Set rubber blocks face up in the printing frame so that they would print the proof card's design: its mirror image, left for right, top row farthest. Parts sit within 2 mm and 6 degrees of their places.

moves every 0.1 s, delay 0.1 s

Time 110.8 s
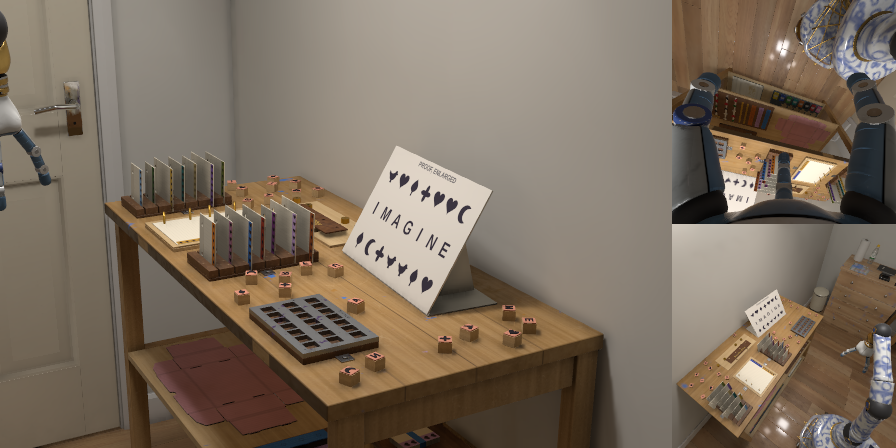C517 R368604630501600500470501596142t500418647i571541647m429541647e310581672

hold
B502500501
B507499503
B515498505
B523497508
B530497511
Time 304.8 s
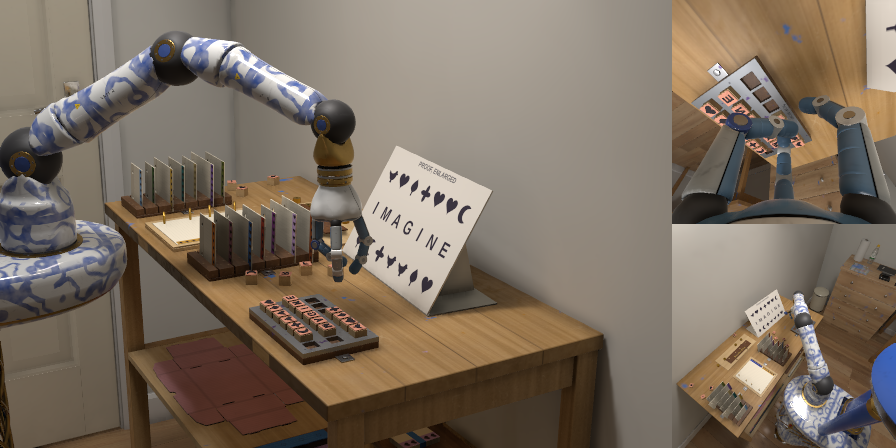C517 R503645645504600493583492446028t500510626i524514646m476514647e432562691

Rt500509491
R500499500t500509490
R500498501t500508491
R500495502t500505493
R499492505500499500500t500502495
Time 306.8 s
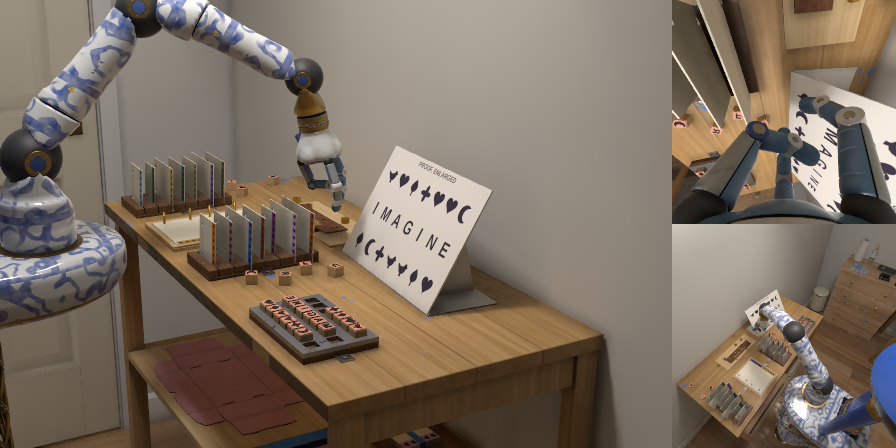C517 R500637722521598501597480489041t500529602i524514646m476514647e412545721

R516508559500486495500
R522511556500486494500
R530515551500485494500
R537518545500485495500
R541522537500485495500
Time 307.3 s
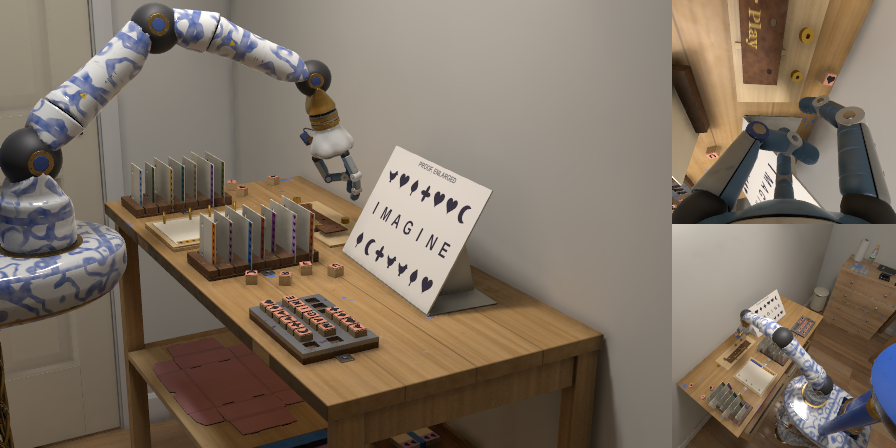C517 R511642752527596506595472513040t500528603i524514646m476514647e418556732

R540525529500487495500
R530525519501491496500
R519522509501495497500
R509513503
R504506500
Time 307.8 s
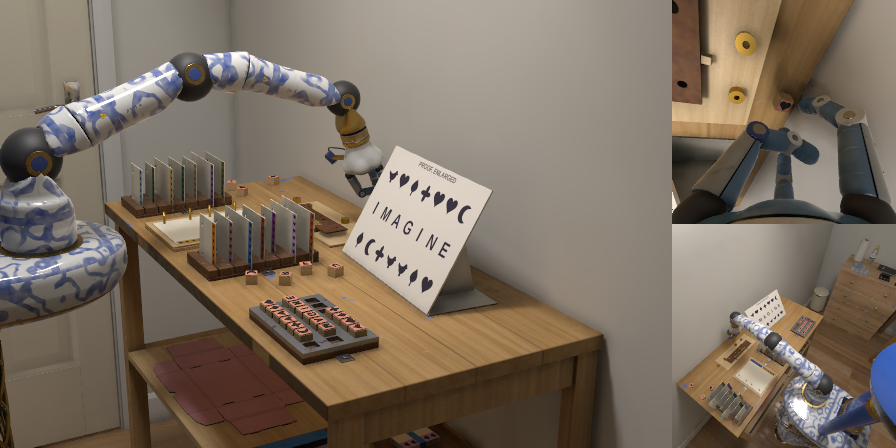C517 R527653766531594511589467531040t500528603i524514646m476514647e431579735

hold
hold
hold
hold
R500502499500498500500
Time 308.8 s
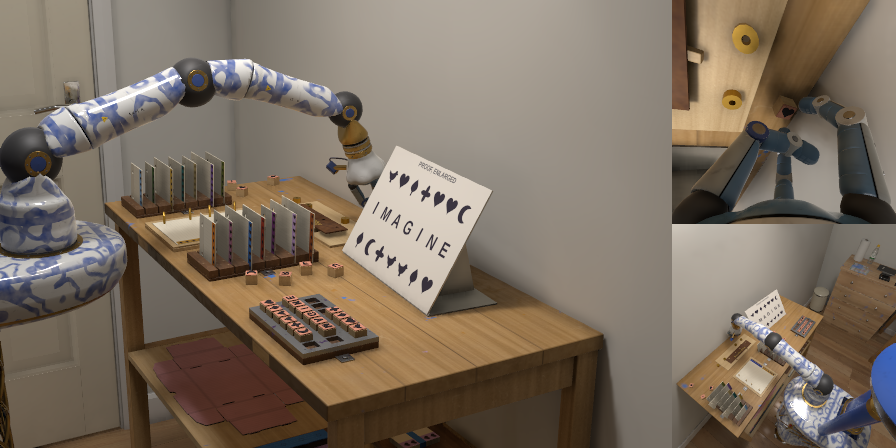C517 R528658765532594512587466535040t500528603i524514646m476514647e432580734

R500506500
R500503500
R500501500
hold
hold
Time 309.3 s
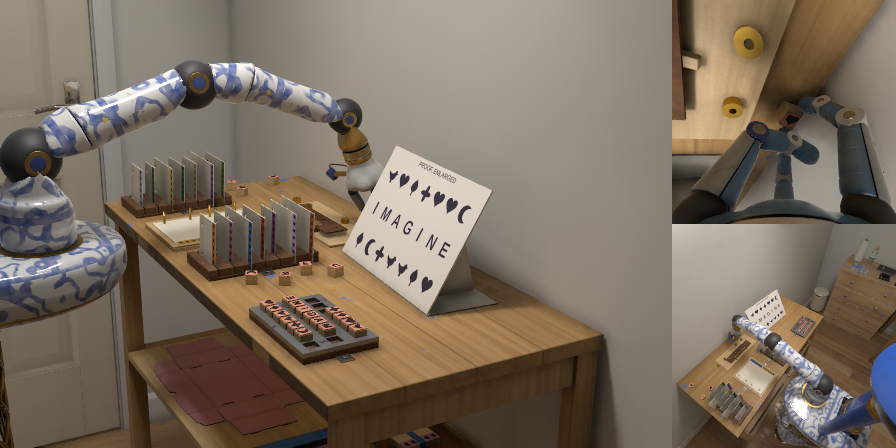C517 R528661765532594512587466535040t500528603i524514646m476514647e433581734

hold
Ri496498501m504498501
Ri494497499m506496499
Ri493496499m507496499
Ri493496498m508496498
Ri493496498m507496498
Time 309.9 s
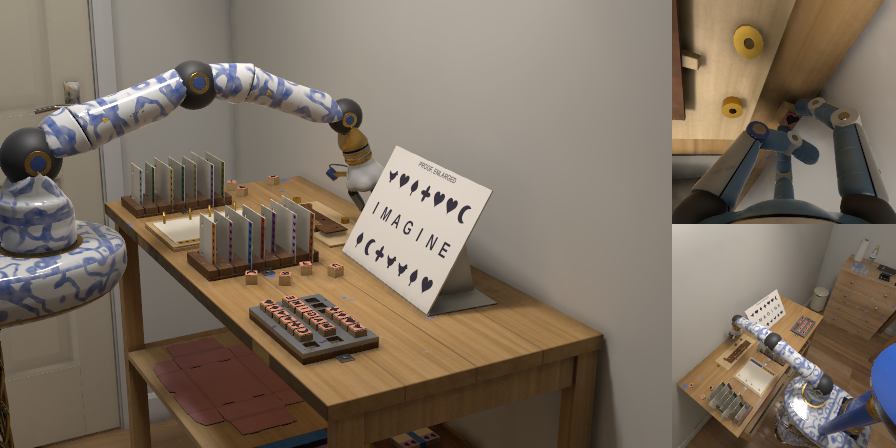C517 R528661765532594512587466535032t500528603i519511646m481511646e433581734

Ri493496498m507496498
Rm508496497
Rm507498497
hold
Ri493499498m507499498
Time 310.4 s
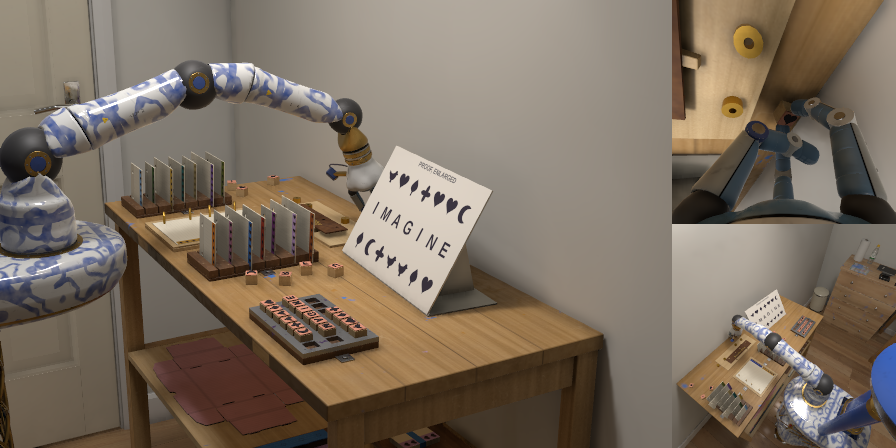C517 R528661765532594512587466535028t500528603i517508646m483508646e433581734

hold
hold
R499498500
R498495499
R495488497500502500500
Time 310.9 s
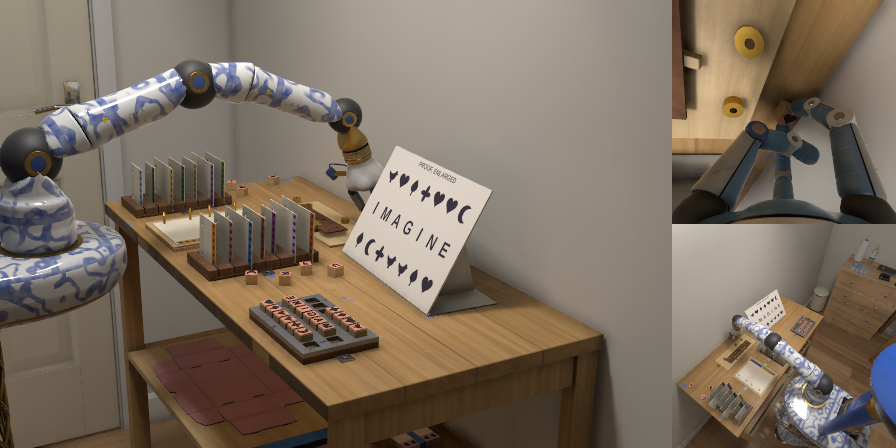C517 R528661764532594512587466535028t500528603i517508646m483508646e433581734

R489480494500505500500
R476473485500511502500
R465469476500517503500
R460470465499521503500
R461474457499524503500e465458500
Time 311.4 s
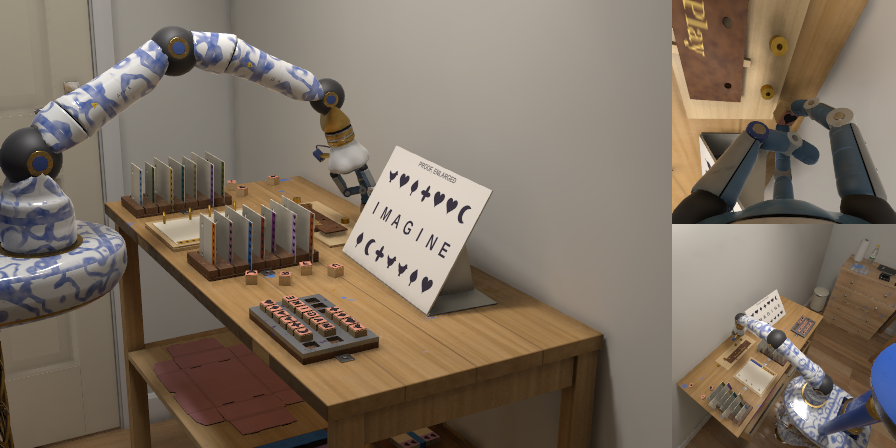C517 R517649757532595507593467518028t500528603i517508646m483508646e424565734

R468480449499524504500
R475485443499524503500
R483490438499523503500
R489493436498522502500
R493497435498520502500
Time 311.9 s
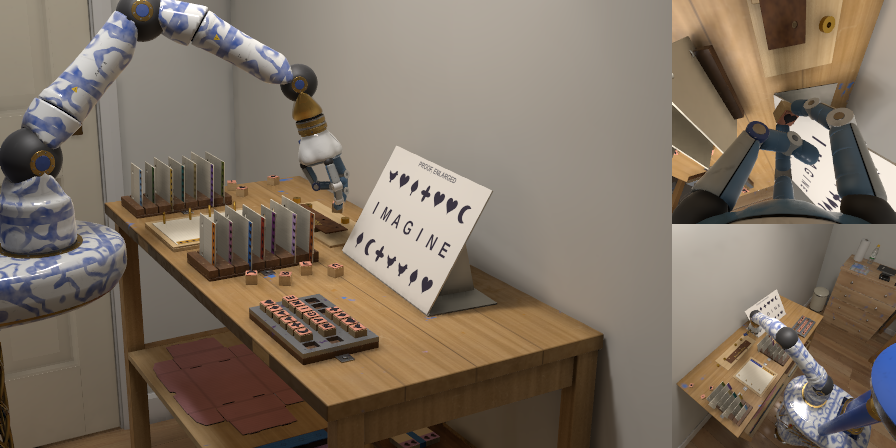C517 R502640729528596495593471479028t500528603i517508646m483508646e410548730

R495499435498519501500
R497502434499519500500
R498503435499519500500
R498504435498519500500
R497506436498518499500
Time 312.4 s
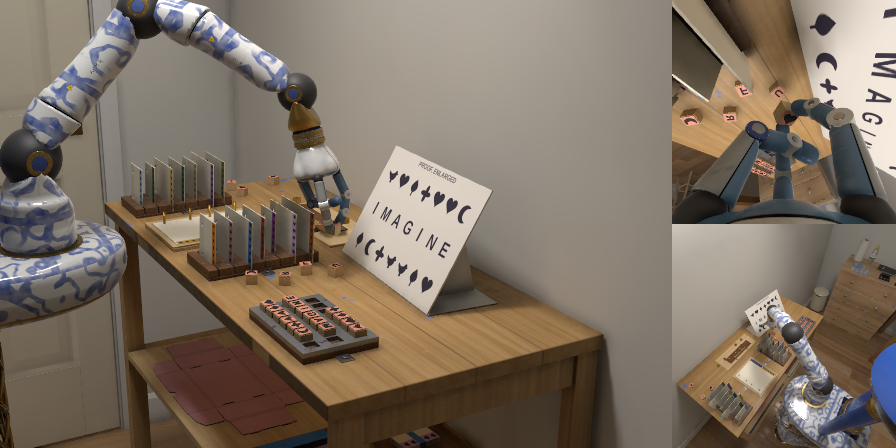C517 R500641695524596484581471449028t500528603i517508646m483508646e412545722

R497507436498518499500
R497508436498518498500
R497509437498517498500
R497511438498517497500
R497514439498517497500
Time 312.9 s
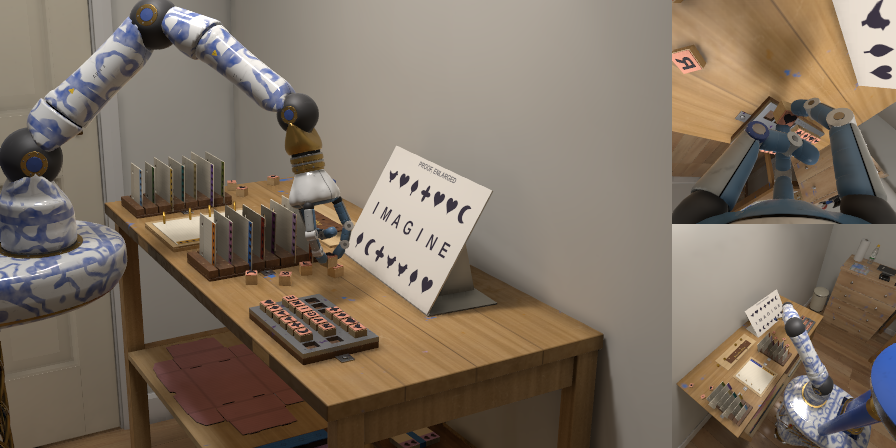C517 R497645661519595475561468427028t500528603i517508646m483508646e419549713

R497517445498515497500
R498517461498510498500e516516489
R499516478499506499500
R500511492
R500506497
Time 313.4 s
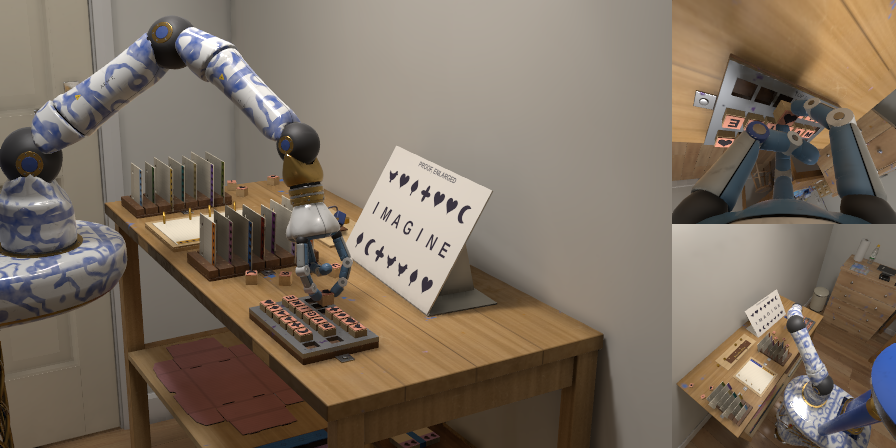C517 R496654640516594469544465417028t500528603i517508646m483508646e428557705

R500501500499500499500
R500500501
hold
hold
R500500500
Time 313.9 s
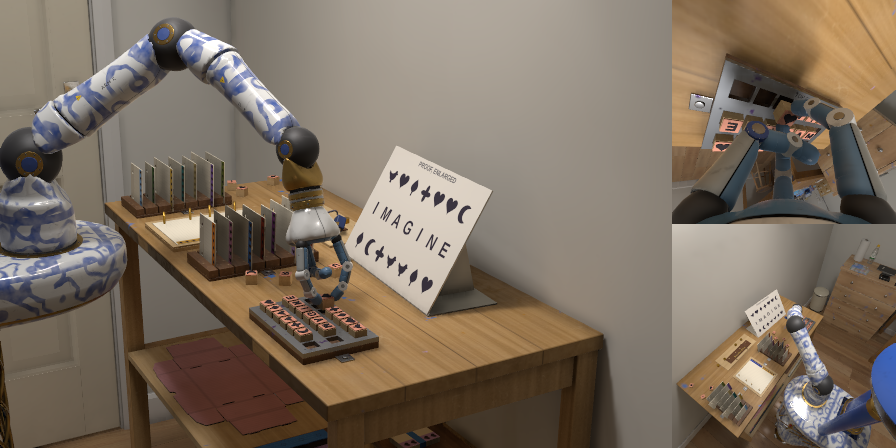C517 R496654640517593468543464417028t500528603i517508646m483508646e429558705

R501501500501500501500
R502503499502501501500
R502503499502501501500
R500502500
R500502501
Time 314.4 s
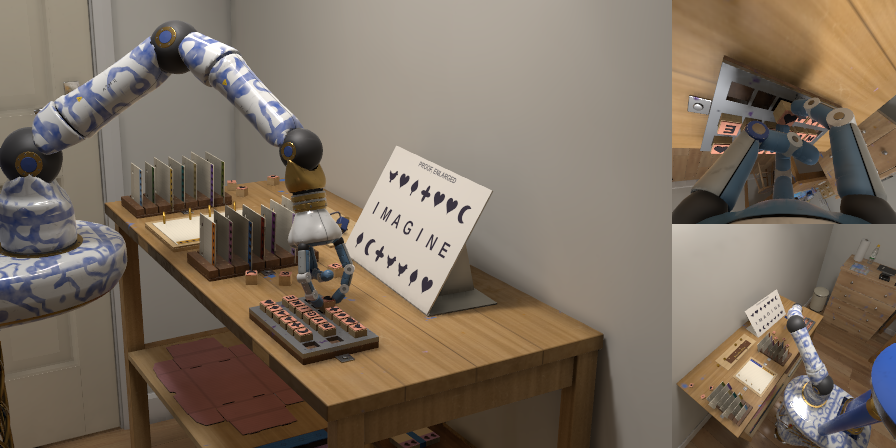C517 R496655639516594470543466416028t500528603i517508646m483508646e430559704

R500503500
R500503500
R500502500
R500501500
hold
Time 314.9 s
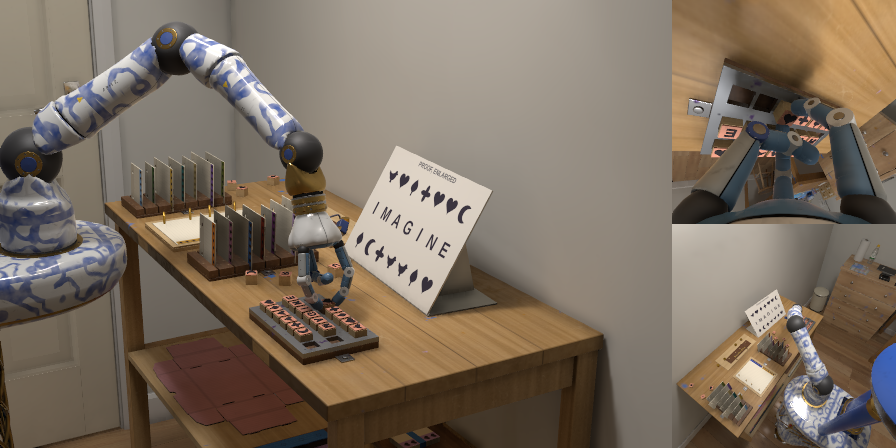C517 R496657640516594470543466416028t500528603i517508646m483508646e430559704

hold
hold
R500502500
R500503500
hold
hold
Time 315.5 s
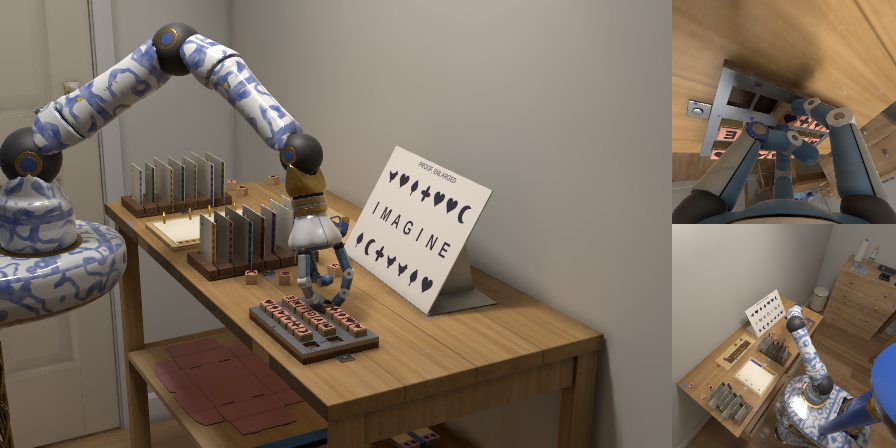C517 R496657640516594470543466416028t500528603i517508646m483508646e430560704

R500500500
hold
Ri505503500m496502500
Ri504502499m496502499
Ri504502499m496502499
Ri504503500m497502500
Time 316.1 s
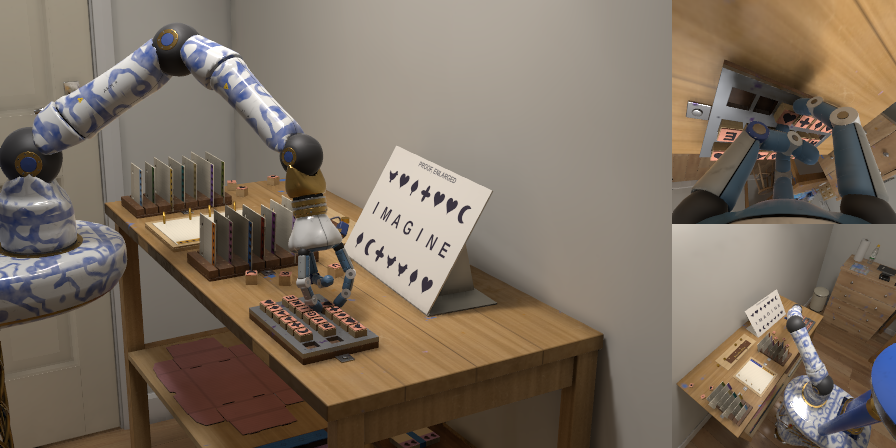C517 R496658640516594470543466416032t500528603i520510646m481509646e430560704

Ri502502501m499502501
Ri500502501m501501501
hold
hold
hold
hold
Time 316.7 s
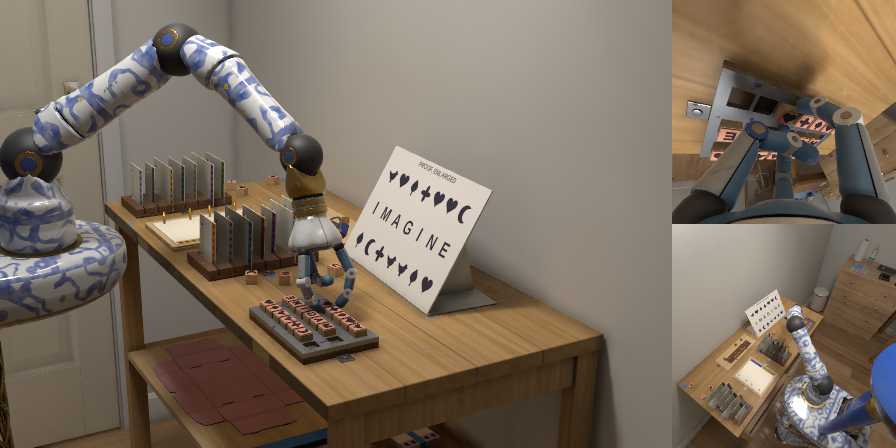C517 R496658640516594470543466416035t500528603i522512646m480511646e430560704

Rm500501500
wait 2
R499492500t500471535i497499500m501500500
R499483503t500456540i500501500m498501500
R499473513500499501500t500458533
R499466526501497502500t500470514
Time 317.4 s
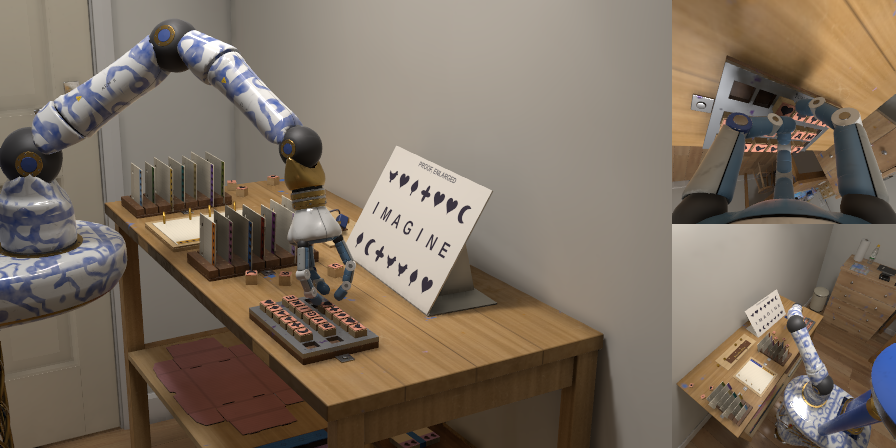C517 R496653641516594470543466416018t500497638i521512646m480512646e429558704

R497457541501496502500t500484506i501500500
R494454554502495503500
R493460562502494504500t500497501
R493470565502494504500
R492484565502494504500
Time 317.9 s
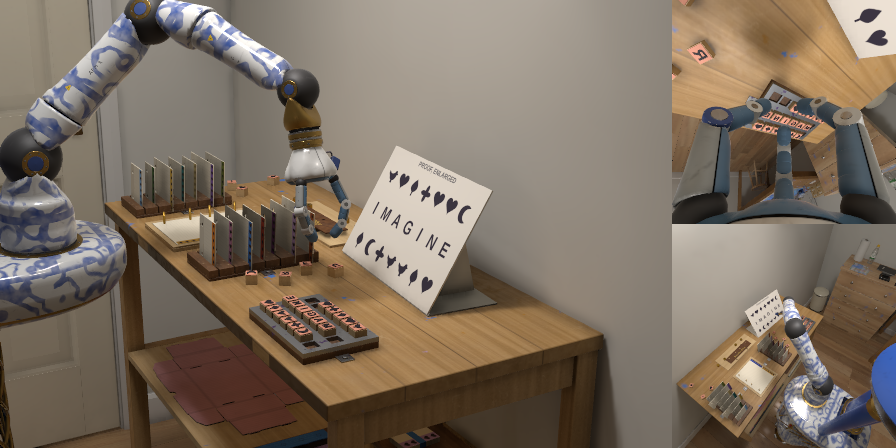C517 R494632666514595474552470420034t500475647i522513646m478512646e417547715

R491494565502493504500
R490499564502493504500
R489500564502493504500
R488500564502493504500e486500522
R488500564502494504500
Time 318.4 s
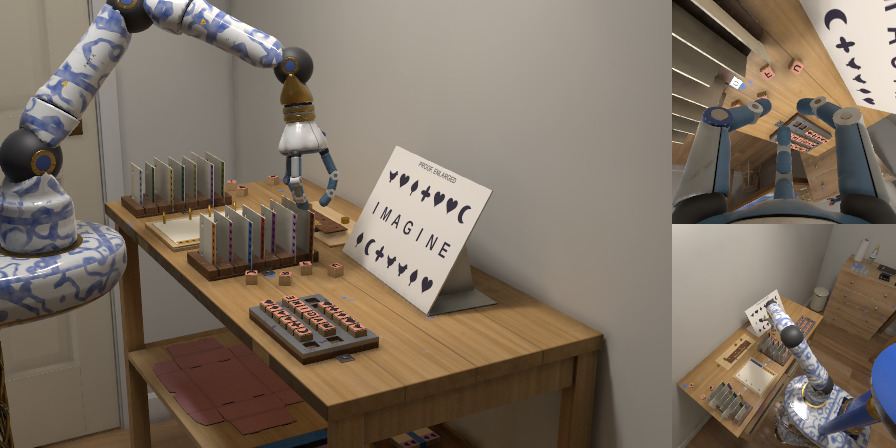C517 R490630700512597479563476426034t500475647i522513646m478512646e407543726

R487500563503494503500
R486500562503493503500
R484500562503493503500
R483500563503493503500
R484500562503493503500
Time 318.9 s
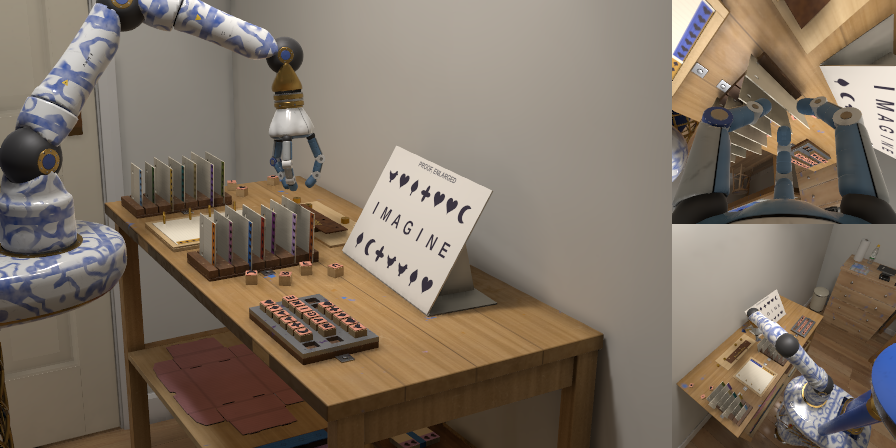C517 R483630733509598484573483434034t500475647i522513646m478512646e400544736

R483500561503493503500
R482500561503494503500
R480500562503493503500
R480500561503493503500
R479500560503493502500e494513520
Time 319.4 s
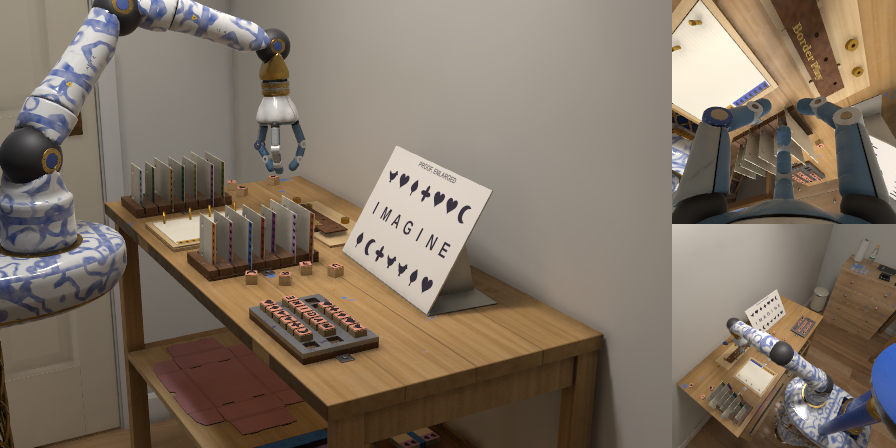C517 R474630766506599489581489443034t500475647i522513646m478512646e396547744

R478500561503493502500
R477500560503493502500
R477502560503493502500
R476505560503493502500
R474514560503493502500
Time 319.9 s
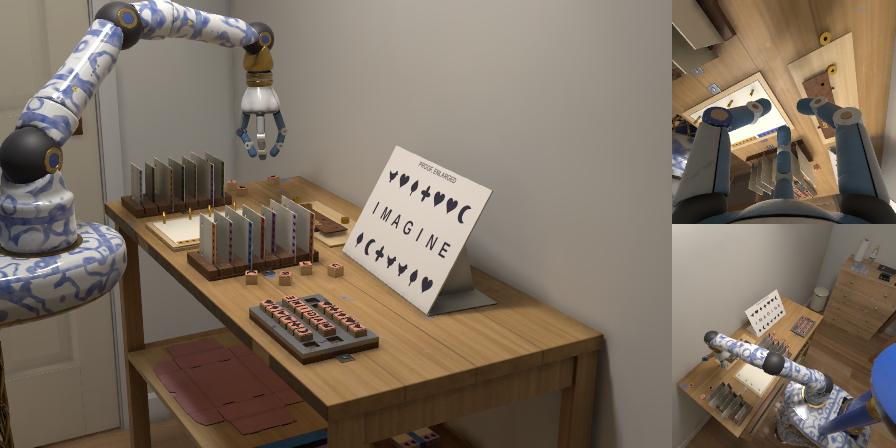C517 R462630798503600494588494453034t500475647i522513646m478512646e394555754

R474524559504494502500
R475535556504494502500
R477542550503494501500
R483541537503495501500
R489535523
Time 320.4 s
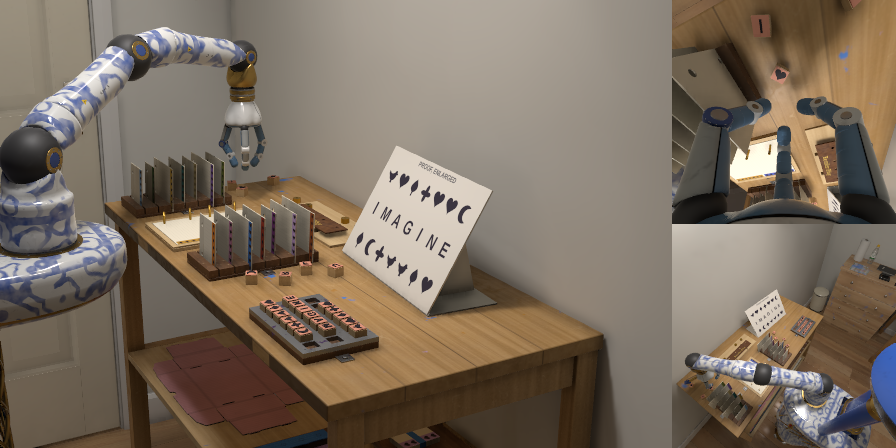C517 R450646827500600498593499463034t500475647i522513646m478512646e395573766

R496522510
R499512503
R501504500
hold
hold
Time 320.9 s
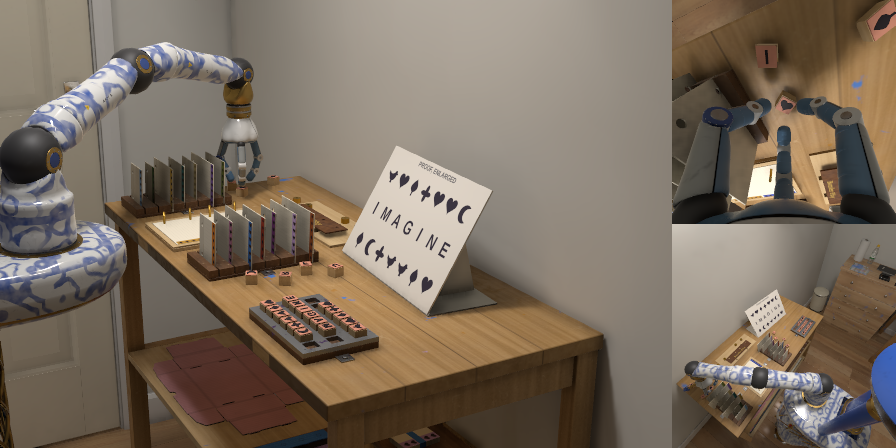C517 R448654831500600500593500464034t500475647i522513646m478512646e396580769

hold
R500502500
R500505501
R501508501
R501510501500501500500
R500510500
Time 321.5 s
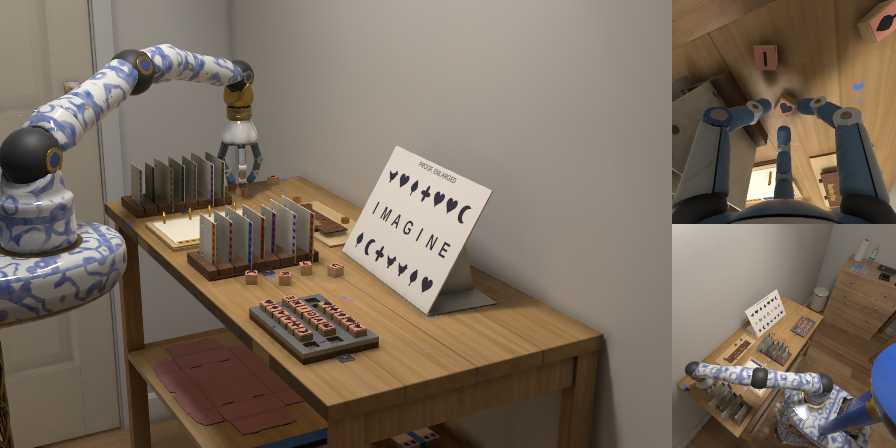C517 R448656831500600500593500464034t500475647i522513646m478512646e396581770

R500508500
R500505500
R500503500
R500502500
hold
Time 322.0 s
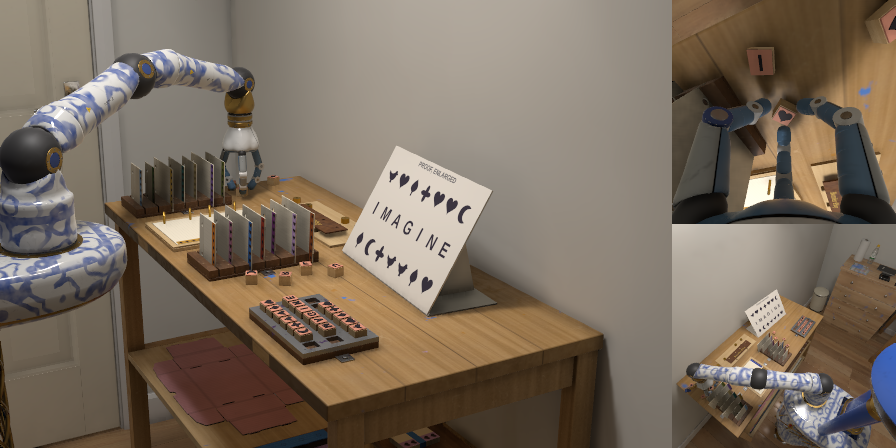C517 R448660832500600500593500463034t500475647i522513646m478512646e396583770

hold
hold
Rt500505500i496498500m504498500
hold
Rt500505500i496498500m504498500
Rt500504500i496498500m504498500
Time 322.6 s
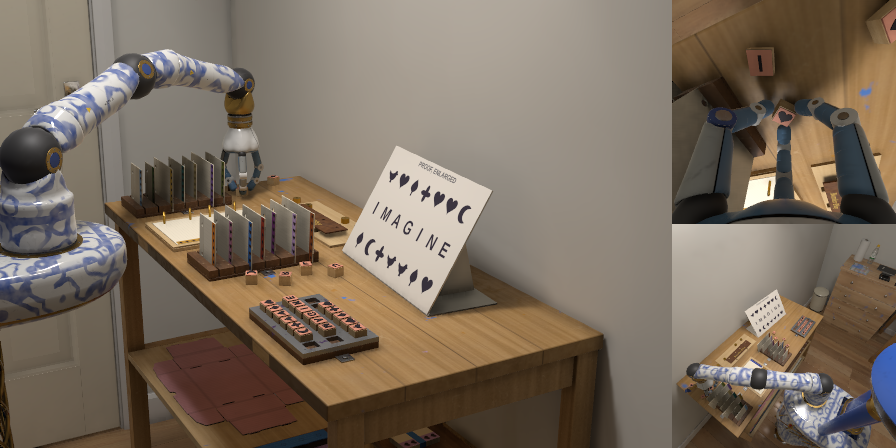C517 R448660832500600500593500463027t500479647i519511646m481511646e396583770

Rt500502499i498499499m502499499
Rt500504498i495497497m505497497
Rt500506497i491495495m509495495
Rt500507497i490494495m510494495
Ri490496496m510496496
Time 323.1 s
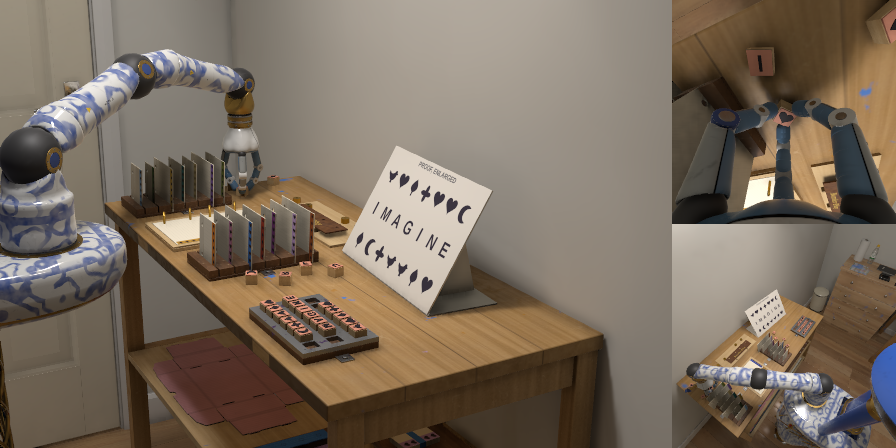C517 R448660832500600500593500463020t500484645i517509645m483508645e396583770

Rt500504498
hold
hold
R500497499i490497496m510497496
R501495498
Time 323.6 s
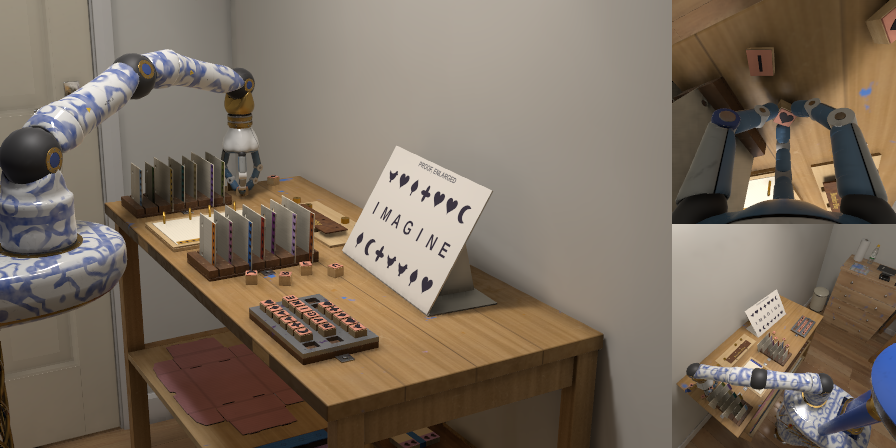C517 R448660832500600500593500463019t500484645i517508645m483508645e396583770

R503489494500501500500
R507483486500503500500i490498496
R514476472500506500500
R520472458500508500500m510498496e496463484
R523472448500509500500m511498496
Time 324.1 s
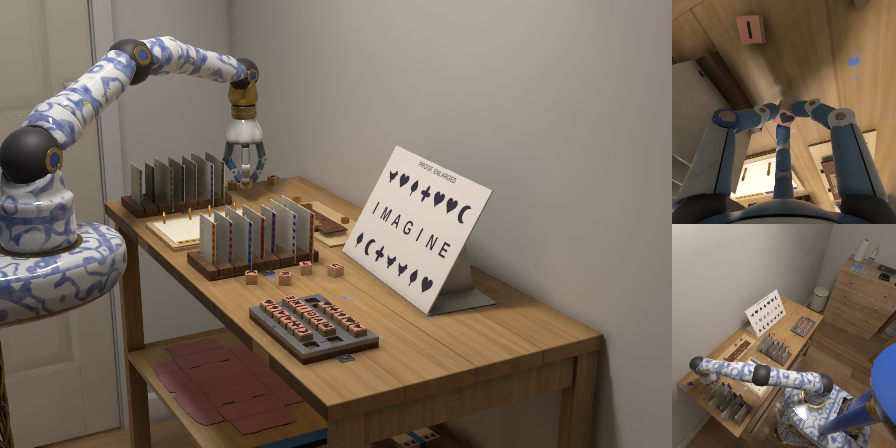C517 R452652823500600500591500458019t500484645i517509645m483508645e396575767

R523474443499510500500
R522476440499509501500
R520477439499509501500
R518479437499508500500t500503499m511497495
R517480436499508500500
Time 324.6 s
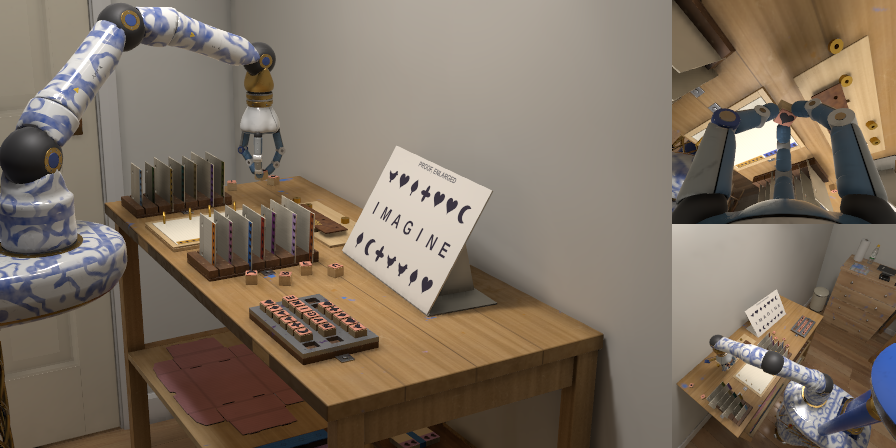C517 R463640793500600501582501443019t500485645i517509645m483509646e395556755

R515482437499507500500
R515483435499507500500i489498496
R513485436499507500500e500484477
R513487435499507500500
R513489435499506500500
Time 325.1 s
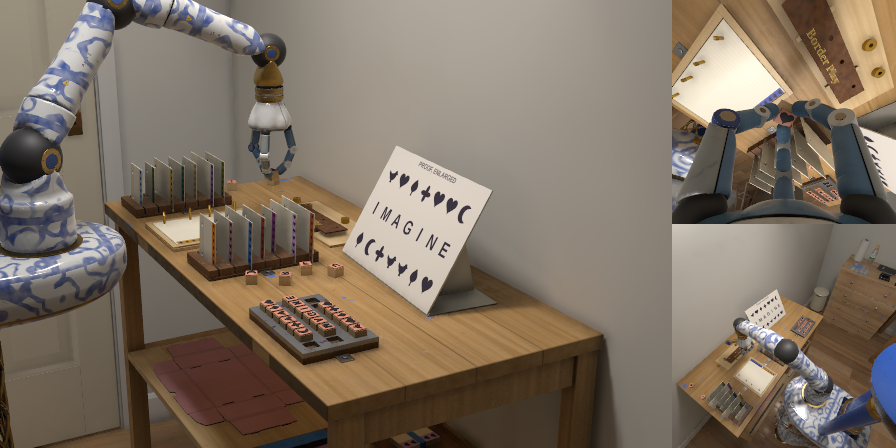C517 R470631760501600501575500433019t500485645i517509646m484509645e395543740

R513491434499506500500
R513493434499506501500
R513496435499507500500t500502499m512498495
R513499435499507500500
R513501435499506500500
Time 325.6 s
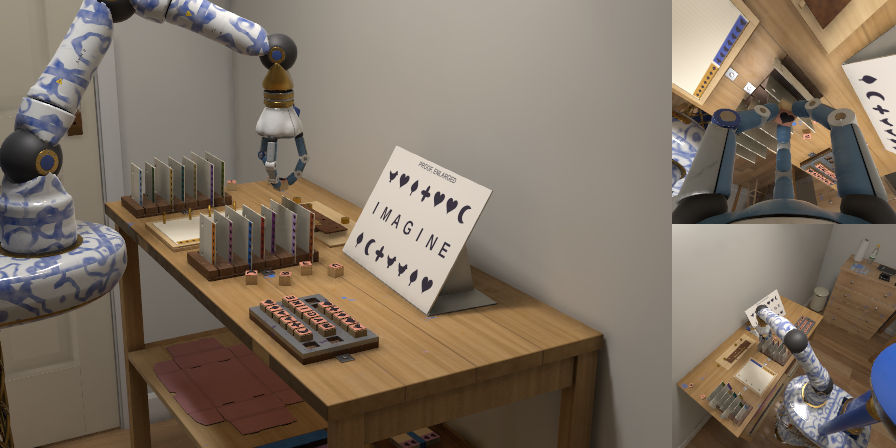C517 R476628725501600500566500425020t500485645i517509646m484509645e398538728

R513504434499506500500
R514507435499506500500i488498495
R514511436499506500500e525511485
R515514437500506499500e527514483
R515517438500506499500e529516480
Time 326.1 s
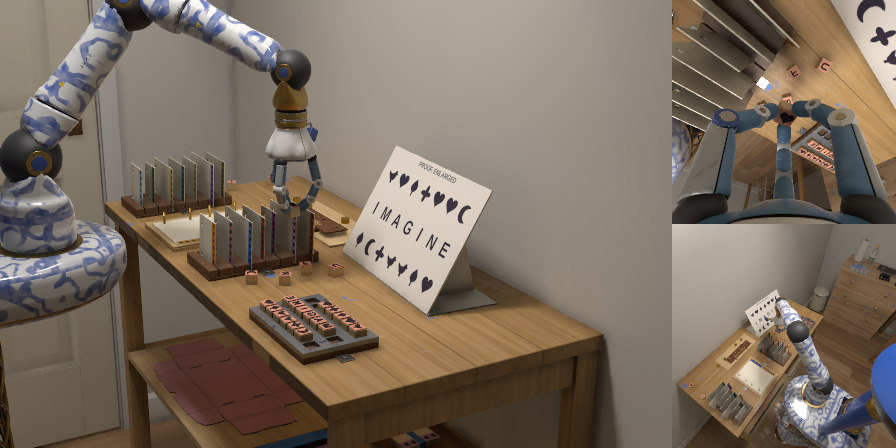C517 R483631691500600499558500418020t500485645i517509646m484509645e408541718

R515519438499506499500
R516522439499506499500
R516525441499506499500
R515528444500505499500
R514529450500505499500
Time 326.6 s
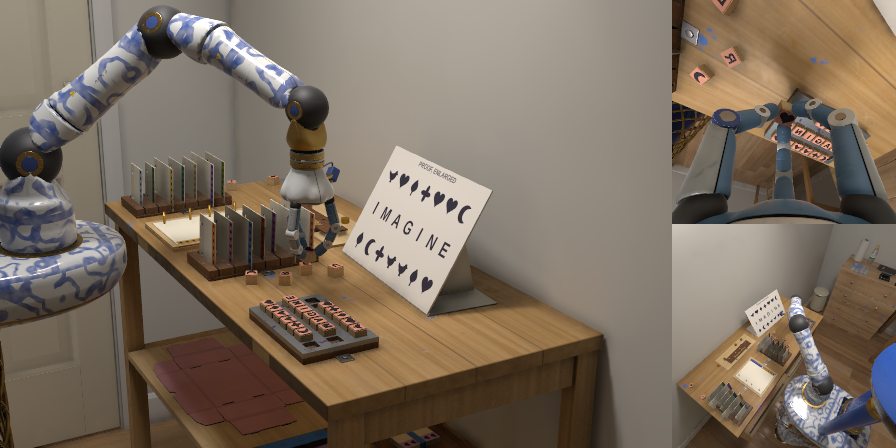C517 R490643659500600499549499413020t500485645i517509646m484509645e424552705

R511527463t500501499
R507522478499502499500
R503514491
R501506497
hold
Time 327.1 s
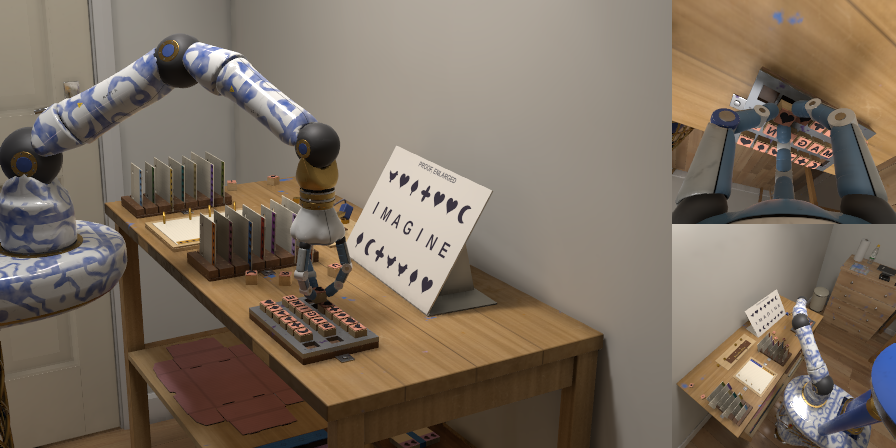C517 R494654645500600499545499411020t500484645i517509646m484509645e433563694

Rt500501500
hold
hold
hold
R501500500500500499500
R501502501498500498500
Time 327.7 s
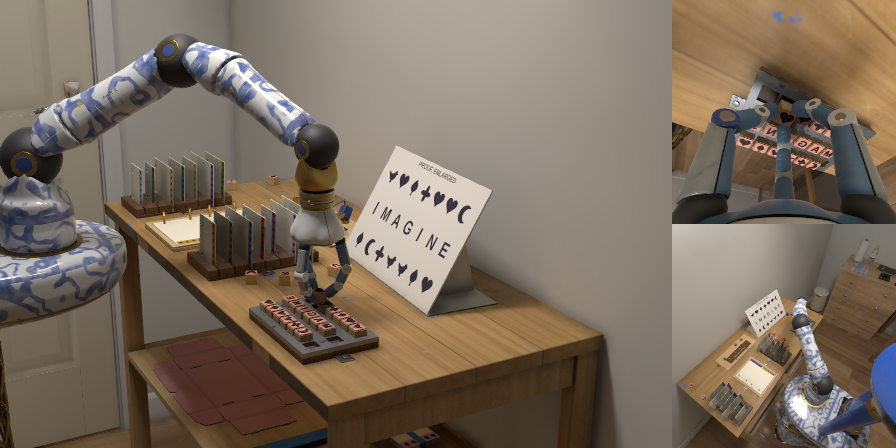C517 R493654645501600499545499411020t500484645i517509646m484509645e433563694

R501504501496500497500
R500505501496500498500i487498495
R500504500
R500504500m512498495
R500503501i488499495
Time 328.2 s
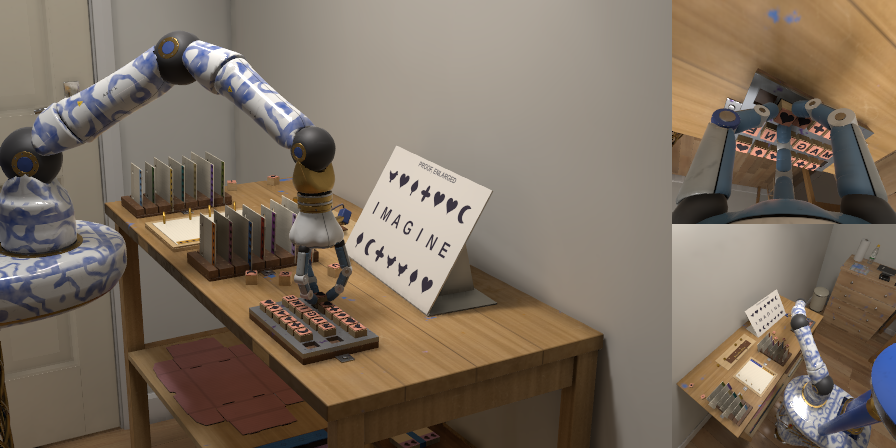C517 R494656645504600494545493411020t500484645i517509646m484509645e433563696

hold
R500501500
Rm512499495
hold
Rt500497499i502501500m497501500
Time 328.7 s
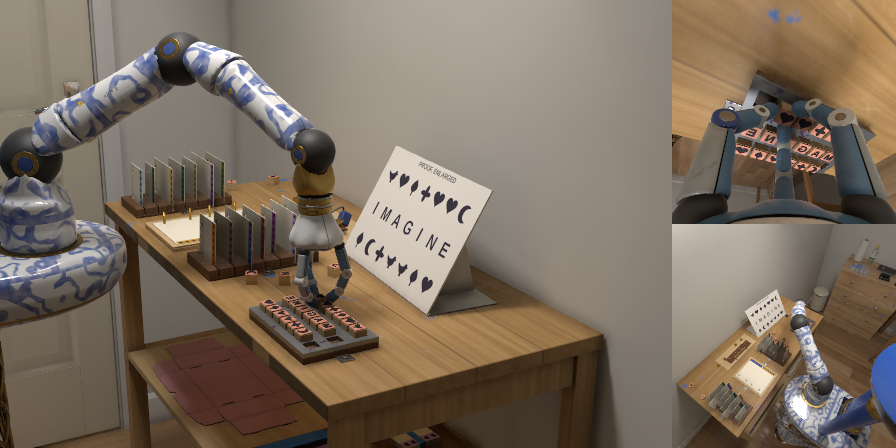C517 R494657645504600494545493411020t500484645i517509646m484509645e433563696

hold
Rt500497499i502501499
Rt500495500i502502499m498502499
Rt500495501i503502500m499501500
Rt500495502i503502501
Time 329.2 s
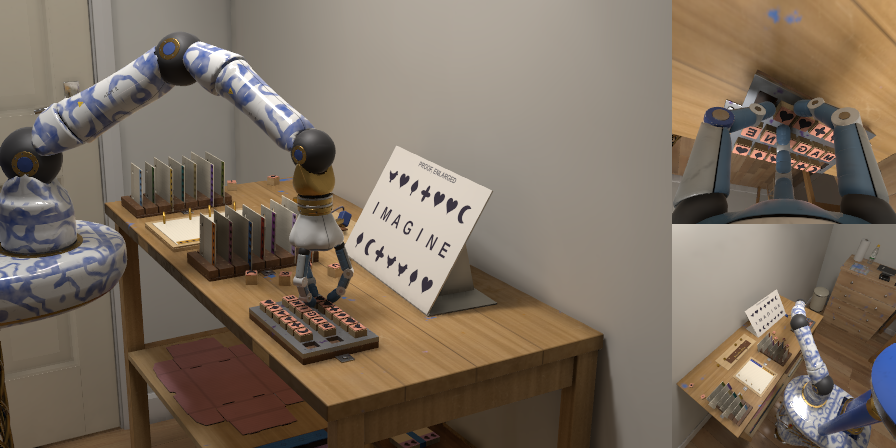C517 R494657645504600494545493411028t500479644i519511645m480511645e433563696

Rm500500501
Rt500497501i501500501
Rt500498501i500500501
hold
Rm500500501
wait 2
R499492500500499500500t500501500i501500500m498502500
R498484502500496500500
R494475507501486501500
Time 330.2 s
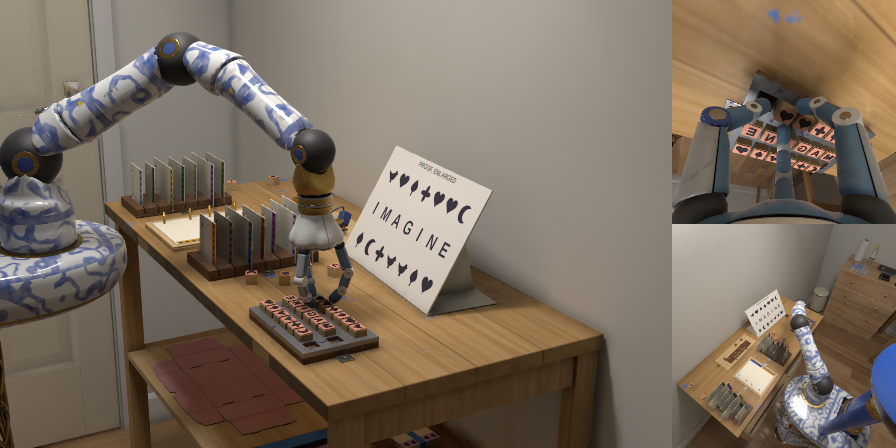C517 R494656645504600494545493411034t500474647i521512647m480511647e432562696

R490472513501474503500
R484477519502461503500e482477504
R480486523502452504500
R479494525503448503500
R479498526503447503500
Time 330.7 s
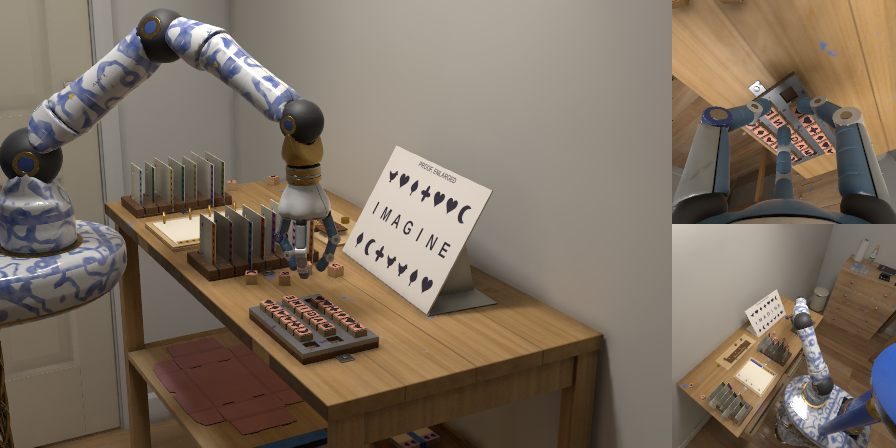C517 R488645652502600498584497446035t500475647i522512647m478513647e424552698

R478499526504446502500
R478499526504446502500
R478500526504446501500
R478500526505447501500
R479500526505447500500
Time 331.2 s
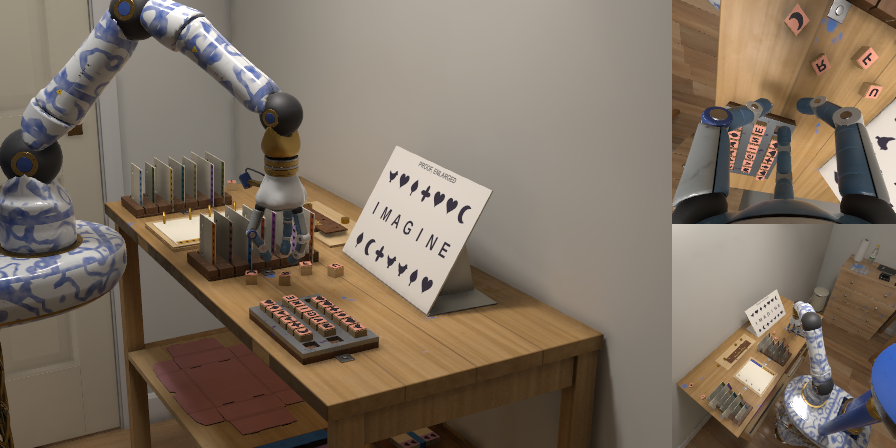C517 R477644666499600504592500539035t500475647i522512647m478513647e413542696

R479501525505447499500
R479505526506448498500
R480511524506451499500
R484519519505460499500
R489523513504472499500
